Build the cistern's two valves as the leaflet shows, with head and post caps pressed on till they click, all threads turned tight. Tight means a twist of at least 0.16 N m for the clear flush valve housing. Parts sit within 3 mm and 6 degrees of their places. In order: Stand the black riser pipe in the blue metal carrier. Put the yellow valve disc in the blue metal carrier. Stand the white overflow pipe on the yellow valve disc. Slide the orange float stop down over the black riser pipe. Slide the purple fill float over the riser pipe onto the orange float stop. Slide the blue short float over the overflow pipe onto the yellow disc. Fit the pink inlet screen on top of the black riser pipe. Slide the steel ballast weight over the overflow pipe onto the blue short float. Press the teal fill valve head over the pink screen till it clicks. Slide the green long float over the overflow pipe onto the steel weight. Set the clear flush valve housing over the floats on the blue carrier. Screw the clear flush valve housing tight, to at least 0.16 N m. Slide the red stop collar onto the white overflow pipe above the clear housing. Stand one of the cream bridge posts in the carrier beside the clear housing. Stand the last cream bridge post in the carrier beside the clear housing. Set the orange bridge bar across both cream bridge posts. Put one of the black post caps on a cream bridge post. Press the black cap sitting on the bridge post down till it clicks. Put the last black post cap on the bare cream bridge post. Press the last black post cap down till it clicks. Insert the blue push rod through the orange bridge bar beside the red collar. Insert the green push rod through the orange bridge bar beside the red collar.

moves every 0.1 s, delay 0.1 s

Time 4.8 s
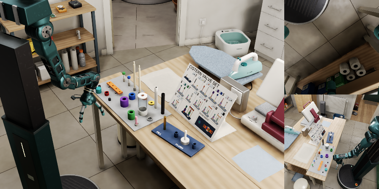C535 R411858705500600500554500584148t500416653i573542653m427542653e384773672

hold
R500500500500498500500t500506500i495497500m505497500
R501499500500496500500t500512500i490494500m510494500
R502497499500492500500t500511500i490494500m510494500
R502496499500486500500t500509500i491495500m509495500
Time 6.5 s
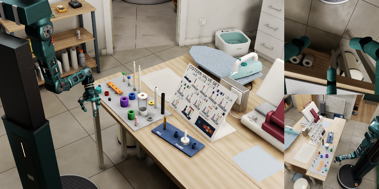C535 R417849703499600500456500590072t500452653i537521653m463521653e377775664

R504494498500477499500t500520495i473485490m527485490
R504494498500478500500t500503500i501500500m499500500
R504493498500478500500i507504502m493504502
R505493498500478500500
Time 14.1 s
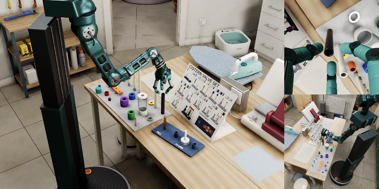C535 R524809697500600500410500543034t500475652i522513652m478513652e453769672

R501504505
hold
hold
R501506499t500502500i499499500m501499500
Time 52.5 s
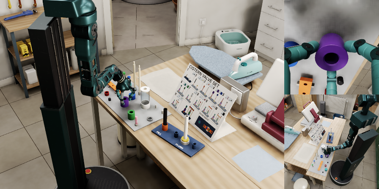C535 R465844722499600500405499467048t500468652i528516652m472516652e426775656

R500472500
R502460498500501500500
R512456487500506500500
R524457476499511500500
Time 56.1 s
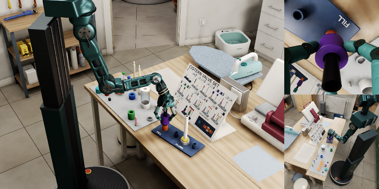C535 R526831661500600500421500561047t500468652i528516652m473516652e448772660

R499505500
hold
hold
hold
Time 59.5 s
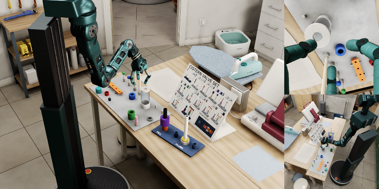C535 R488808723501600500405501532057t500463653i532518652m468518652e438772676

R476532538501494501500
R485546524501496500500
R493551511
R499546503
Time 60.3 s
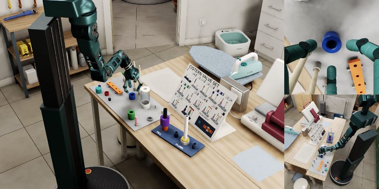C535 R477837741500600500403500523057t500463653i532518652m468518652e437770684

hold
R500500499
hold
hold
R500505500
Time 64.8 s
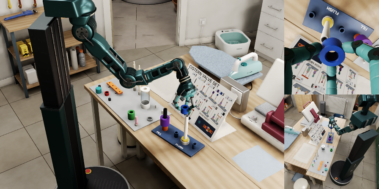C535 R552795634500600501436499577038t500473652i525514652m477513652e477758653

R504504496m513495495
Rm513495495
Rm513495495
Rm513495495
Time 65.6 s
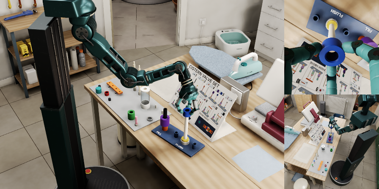C535 R553797633500600500436500577039t500472652i525514652m477513652e479757652

R500512501m507499498
R500519500t500504499m506499498
R500526499t500503499i494497498m506499499
R499528499501500498500m505499499
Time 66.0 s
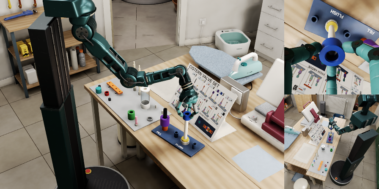C535 R554805633499600499436500577039t500472652i525515652m476514652e478758652

R499526500501501495500m505499499
R497522499502500489500m506499498
R496519499503500483500m505499498
R495519499503500480500m505499498
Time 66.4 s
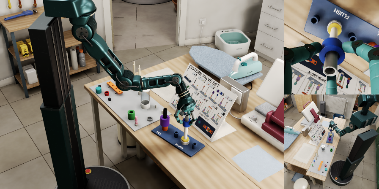C535 R553816633511599502437505577040t500472652i525515652m476514652e472762652

R496520499503500480500t500503499i495497498m505499498
R496521499504500480500m505499498
R497522499504500481500m505499499
R498524500502500485500m505499498
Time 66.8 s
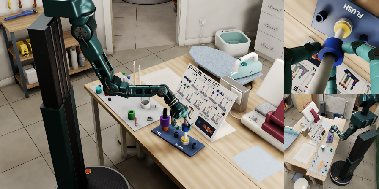C535 R552824632539592507441520578040t500471652i524514651m476514652e456770652

R499527500501500489500m506499498
R500528501501500494500m506498498
R500527501m506498498
R500521500m506498498
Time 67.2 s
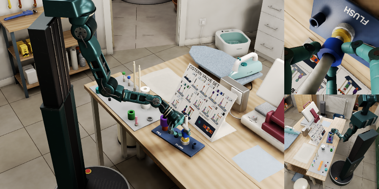C535 R552835632551586508444526579041t500471652i524514651m475514653e450772652

R500513500i497498500m506498498
R500506500
hold
Rm507497498
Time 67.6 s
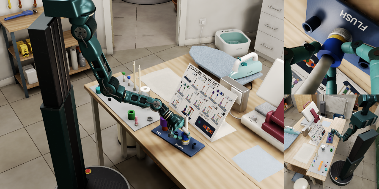C535 R552840632551585508444526579041t500471652i524514651m475515653e452771652

hold
hold
R499502500
Rt500504499i498499500m505498498
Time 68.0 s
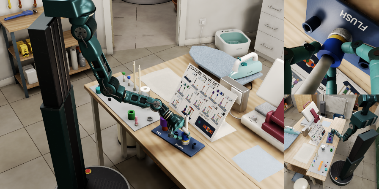C535 R552840632551585508444526579041t500471652i524514651m475515653e452771652

Rt500501500i499500500m502499500
Rt500499500i501500500m499500500
Rt500499500m499501500
Rt500498500i502501500m498501500
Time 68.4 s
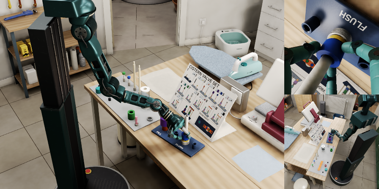C535 R552840633551586508444526579043t500469653i524514651m474515653e452771652

Rt500498500i503502501m498501500
Rt500495500i506504501m495503500
Ri509505502m496502500
Ri511506502
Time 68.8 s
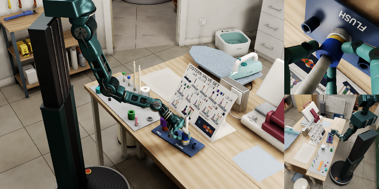C535 R552840633551586508444526579049t500465653i526515651m470517653e452771652

Ri504503501
hold
R500494500i498499500
R497489499500500501500t500503499m503498499
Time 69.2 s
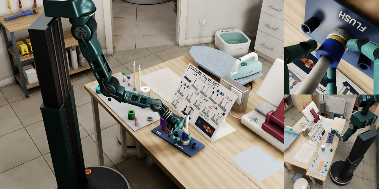C535 R552840632551586508444526579057t500463653i533519652m469518653e452771652

R485485499498498503500t500509499i494497500m508496499
R470483499497496505500t500513500i490494500m511494500
R457482502496494507500t500511500i490494500m510494500
R449482504495493508500t500504500i491495500m504498500
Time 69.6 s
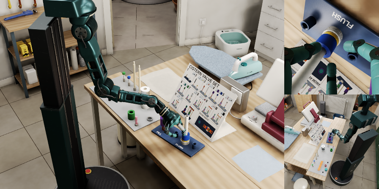C535 R543833632546589507440525576039t500473652i526515652m476514653e444773653

R445484509495492510500t500503500i496498500m503498500
R445487514495492511500i499499499m502499499
R448490521495491511500t500505499i496498498m506496498
R450493526496490511500t500501500i499499500m501499500
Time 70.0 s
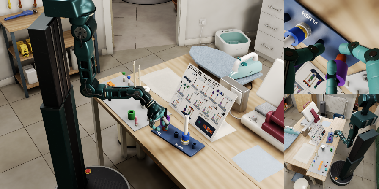C535 R519827637532595505428521566028t500478652i520512652m481511652e425775657

R453497532496490512500t500503499i495497499m504498499
R456501538496491512500t500499500i502501501m499501501
R461505543497491511500i501500501m498501501
R466508545497491511500t500498501
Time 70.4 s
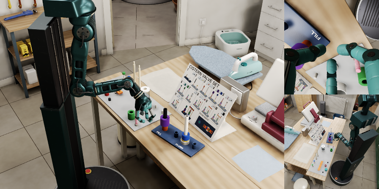C535 R498826652515599502416511554023t500480652i518510652m483510652e410774656

R473509542498493510500
R480509537499494508500
R487509526500496505500
R493509514500498503500
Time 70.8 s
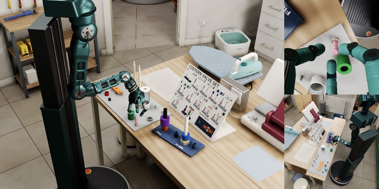C535 R487829669502600500410502544027t500478653i519511653m481511653e409773649

R497506506
R500502502
hold
hold
R501503500
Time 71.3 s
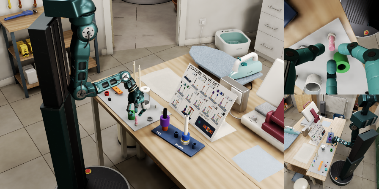C535 R485831672500600500410500543027t500478653i519511653m481511653e411773648

R500507501t500502500i498499500m502499500
R500512501t500504498i496497498m505497498
R500514500t500503500i498499500m502499500
R500512500t500505500i496498500m504498500
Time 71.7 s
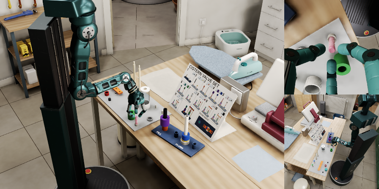C535 R485834672500600500410500543023t500480652i517510652m483510652e411773649

R500508500t500503501
R501504500t500505500i496498500m504498500
Rt500505500i496498500m504498500
R500500500t500505500i496498500m504498500
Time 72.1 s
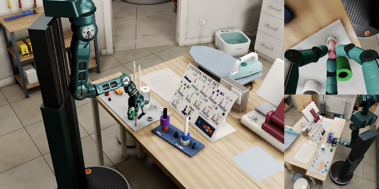C535 R486838672500600500410500543015t500484653i514508652m486508652e411774649

Rt500505500i500500501m501500500
R500499500t500503498i495497497m505497497
R500494500t500507496i490494494m510494494
R500486500t500510494i485492491m515492491
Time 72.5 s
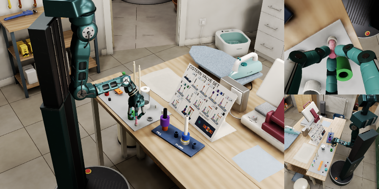C535 R486838672500600500410500543011t500488653i513507653m487507653e411774649

R500472500
R503459499t500509495i487493492
R515452496500502501500
R528451493500505501500
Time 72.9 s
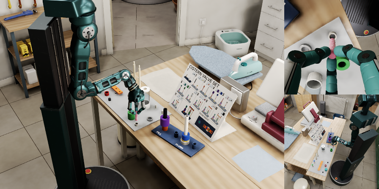C535 R486826672501600500410500543008t500489652i512507652m489507652e411774649

R538453490500506501500
R544457488500506500500
R549463487499507500500
R551469486499508500500
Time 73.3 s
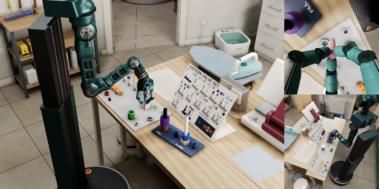C535 R501806667500600501414500551008t500489652i511507652m489507652e429775657

R549479487500507500500
R543489488500506500500
R529498492499504500500
R515503496499503499500
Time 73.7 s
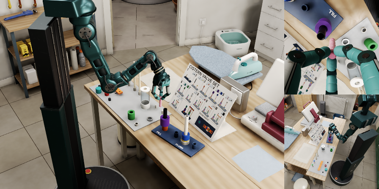C535 R522796662499600501420499559008t500489652i511507652m489507652e452771661

R505503499
R501501500
hold
hold
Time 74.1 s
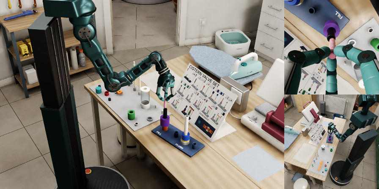C535 R526797660500600500421500562008t500489652i511507652m489507652e455770662

R501504500
R502507500
R501509500
R500510500i487494492m514493492
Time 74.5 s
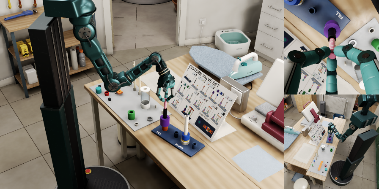C535 R527799660500600500421500562008t500489652i511507652m489507652e454770661

R499515500i487494492m514493492
R499521500i487494492m514493492
R500523500i487494493m514493492
R500521500i487494493m514493492
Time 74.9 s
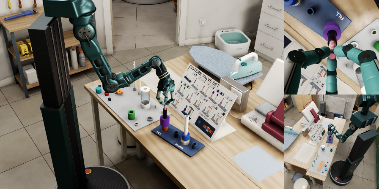C535 R527805661500600500421500561008t500489652i512507651m489507652e452771661

R500515500i487494493m514493492
R500510500i486494493m514493492
Ri486494493m514493492
Ri486494493m514493492
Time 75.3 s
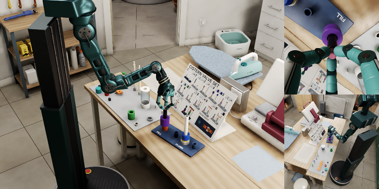C535 R527812661500600500421500561008t500489652i512507652m489507652e450772661

Ri487494493m514494492
Ri487494493m514494492
Rt500506497i490496495m511495495
Rt500502499i496499498m504498498
Rt500499500i501500500m499500500
Rt500499500i501501500m499501500
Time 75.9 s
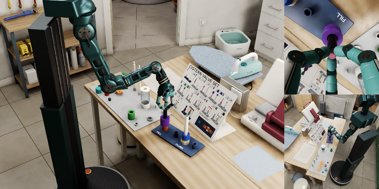C535 R527812661500600500421500561009t500488652i512507652m488507652e450772661

R500501500t500498500i502501500m499501500
Rt500498500i502501500m498501500
Rt500496500i503502500m496502500
Rt500496500m497502500
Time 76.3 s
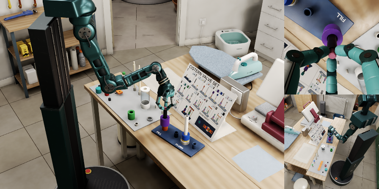C535 R527813661500600500421500561014t500486652i514508652m486508652e450772661

Rt500496500
hold
Rt500496500i502501500m498501500
R500500505499499500500t500492500i507504500m493504500
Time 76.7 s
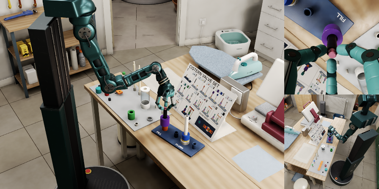C535 R527813661500600500421500561021t500482652i516509652m484510652e450772661

R498500512500497500500t500487500i512507500m488507500
R495502522500494500500t500488500
R490506531500492500500
R482515536500490500500i504502500
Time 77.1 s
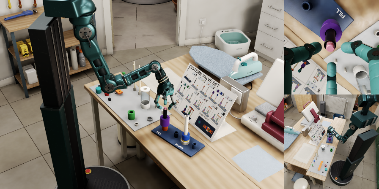C535 R526813666500600499418500558043t500470652i526515652m474515652e449772662

R475525535501488500500m498501500
R470534529501488500500
R469539521501490500500
R472536513501493500500
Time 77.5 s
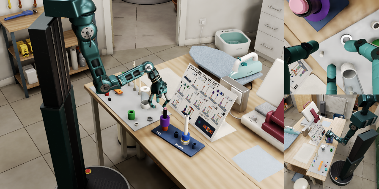C535 R516823681500600499410500543051t500466652i529517652m471517652e440774662

R477530507501495500500
R486522504500496500500
R494514502
R498507501
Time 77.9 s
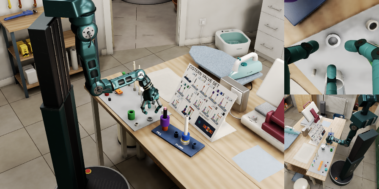C535 R506837685500600500406500535051t500466652i530517652m470517652e431775659

hold
hold
hold
R500506499501500500500
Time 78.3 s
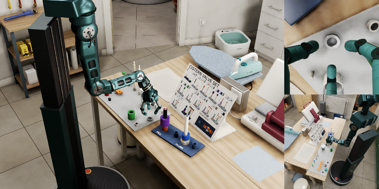C535 R505838685500600500406500535051t500466652i530517652m470517652e431775659

R500514499t500502500i498499500m502499500
R500522500i497498500m504498499
R500526501t500505499i493496498m508495498
R500522500t500503500i497498500m503498500
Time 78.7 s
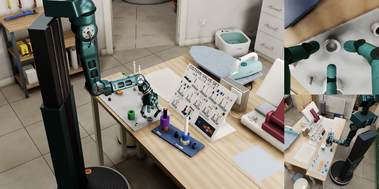C535 R505846685500600500406500535047t500468652i528516652m473516652e432775660

R500514500500500500500t500504501i497498501m503498501
R500507500t500503501i498499501m502499501
Rt500504500i497498500m503498500
Rt500505500i496498500m504497500
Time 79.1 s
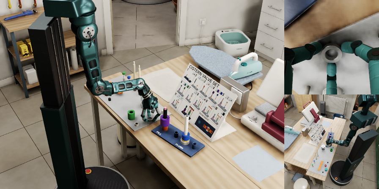C535 R505851685500600500406500535037t500473653i524514652m477513652e433775660

Rt500505500i496498500m504498500
Rt500501499i498499499m502499499
Rt500505498i493496497m507496497
R500499500t500509496i488493494m512493494
R500494500t500511496i487492494m514492494
